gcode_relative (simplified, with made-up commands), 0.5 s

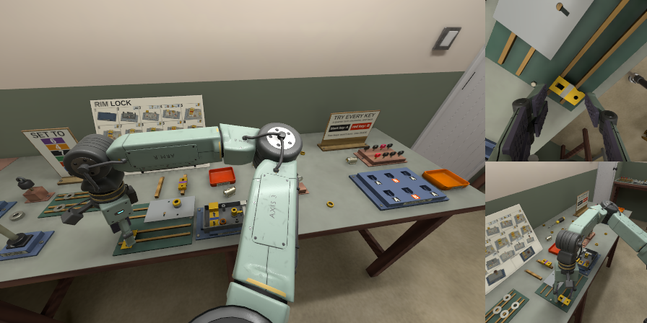R 545 259 48, -4 14 -99, -79 -61 -5, 53. Base. Camera 241 -14 490, 78 -13 -61, -16 -99 0

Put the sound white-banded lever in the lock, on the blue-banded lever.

G91 G1 X2.5 Y5.8 Z0.2 A-6.8 B-2.7 C43.6 S47.0
